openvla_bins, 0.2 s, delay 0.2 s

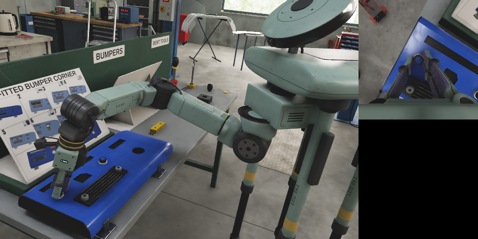R -336 191 791, -37 86 35, -11 -41 90, 23. Base. Camera 626, 9 -91 -41

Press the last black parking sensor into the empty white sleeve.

128 132 130 128 128 128 27 128 128 128
